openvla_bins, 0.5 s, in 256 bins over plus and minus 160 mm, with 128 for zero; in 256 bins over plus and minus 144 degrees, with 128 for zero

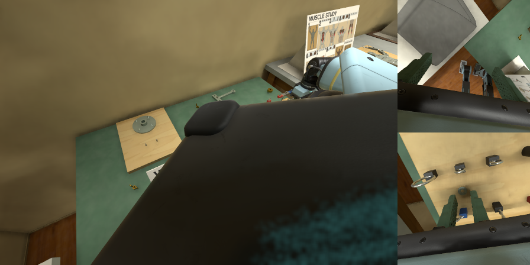R 481 -131 747, 0 62 79, -88 37 -29, 25. L -261 245 9, -22 51 83, 47 -69 55, 110. Base. Head -62 52. Camera 539, 0 -62 -79

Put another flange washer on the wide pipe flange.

131 134 132 128 128 128 59 128 128 128 128 128 128 255 128 128 128 128 128
